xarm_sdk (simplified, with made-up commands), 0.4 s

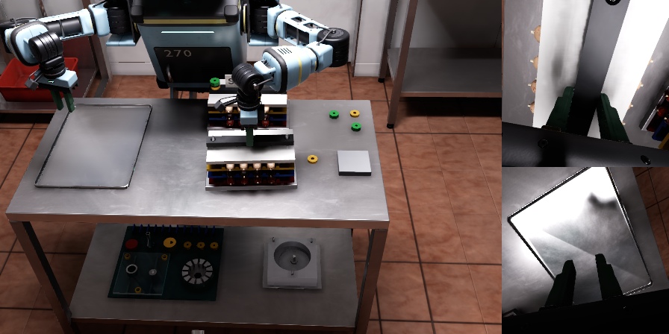R 460 -338 221, 0 0 -100, -27 -96 0, 28. L 510 217 146, 0 -1 -100, -100 -5 0, 32. Base. Camera 1780 314 1228, -72 -6 -69, -5 100 -3
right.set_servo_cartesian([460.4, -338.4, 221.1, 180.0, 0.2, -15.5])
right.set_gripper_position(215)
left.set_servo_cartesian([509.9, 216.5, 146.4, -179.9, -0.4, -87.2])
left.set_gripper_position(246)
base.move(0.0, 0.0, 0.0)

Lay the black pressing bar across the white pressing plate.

right.set_servo_cartesian([459.8, -338.5, 221.3, 180.0, 0.2, -15.5])
left.set_servo_cartesian([509.7, 217.3, 137.7, -179.9, -0.3, -87.2])
left.set_gripper_position(354)
